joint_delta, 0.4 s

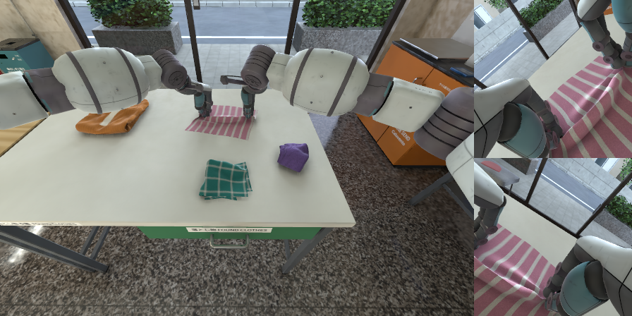R joints 115 31 -84 92 48 -75 68, 879 -43 842, 0 1 -100, 100 -5 0, 0, tips 20 48 154, 30 61 154, 7 62 155. L joints 120 41 -94 87 68 -50 32, 903 140 820, 0 0 -100, -92 38 0, 0, tips 22 -56 150, 31 -67 154, 6 -64 152. Torso joints 322. Base. Head 0 48. Camera 245 0 1270, 67 0 -74, 0 -100 0

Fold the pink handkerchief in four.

R501500501501501498500501t506536484i498479490m499488493 L501501501501501497499500t503478490i497519492m501506497 B500500500
